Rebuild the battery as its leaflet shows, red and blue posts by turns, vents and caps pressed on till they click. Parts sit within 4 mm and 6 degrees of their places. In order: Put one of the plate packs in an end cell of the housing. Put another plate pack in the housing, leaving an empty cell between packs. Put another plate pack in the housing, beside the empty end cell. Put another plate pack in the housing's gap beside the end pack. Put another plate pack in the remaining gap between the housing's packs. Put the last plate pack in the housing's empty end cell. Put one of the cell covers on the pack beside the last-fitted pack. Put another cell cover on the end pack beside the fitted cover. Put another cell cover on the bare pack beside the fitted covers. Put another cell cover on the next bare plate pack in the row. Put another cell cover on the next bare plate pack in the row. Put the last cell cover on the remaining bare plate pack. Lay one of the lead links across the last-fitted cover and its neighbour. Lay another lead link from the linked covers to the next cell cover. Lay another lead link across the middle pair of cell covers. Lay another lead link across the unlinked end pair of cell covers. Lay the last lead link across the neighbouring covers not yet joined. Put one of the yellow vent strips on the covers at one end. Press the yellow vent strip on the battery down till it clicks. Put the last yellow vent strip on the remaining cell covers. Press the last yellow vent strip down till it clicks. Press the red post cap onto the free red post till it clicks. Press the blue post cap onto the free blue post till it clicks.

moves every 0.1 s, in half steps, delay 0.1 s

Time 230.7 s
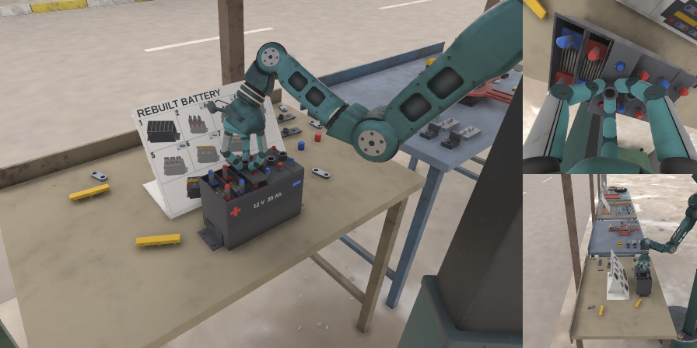C535 R490620435500600501587500549016t500484652i514508652m486508651e556585408

R500520500
R500516500
R500512500
Rt500525485i469481476m530483478
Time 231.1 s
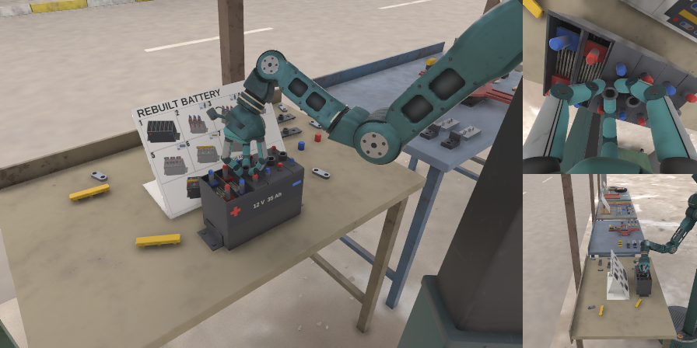C535 R490624435499600501587500549016t500484652i514508652m485508651e557585407

Ri469481476
Rt500528482i466479471m533481473
Rt500531479i463477466m536479468
Rt500522487i473483480m526485481
Rt500505498i493496497m507496497
Rt500499500i501500500m499500500
Rt500498500i501501500m499501500
Rt500498500i501501500m499501500
Rt500498500i502501500m498501500
Rt500494500i507504500m494503500
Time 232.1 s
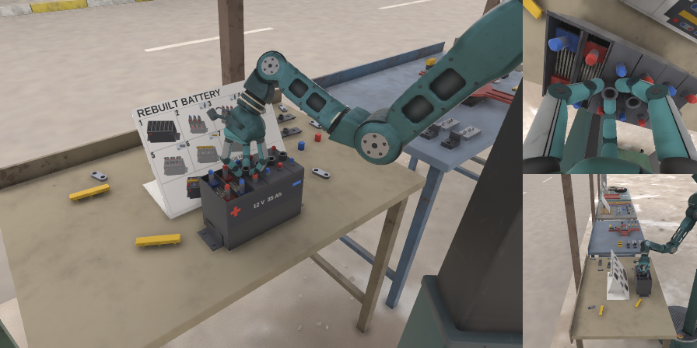C535 R490624435499600501587500549020t500481652i515509652m483510652e557585407

Rt500494500i509505500m493504500
Ri509505501m492505501
Ri508504501m493504502
R502498500t500499500m494504502
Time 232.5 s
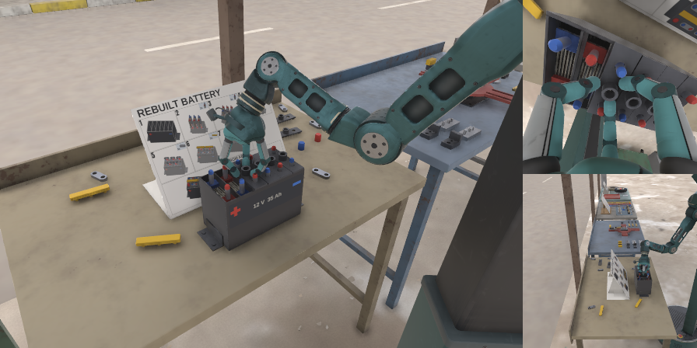C535 R490624435499600501587500549032t500475652i521512651m479512651e557585407

R502486500i504502501
R504470501500502500500i501500501m496503502
R512452508500506502500i498499501m499501501
R532450515500512502500i497498500m503498500
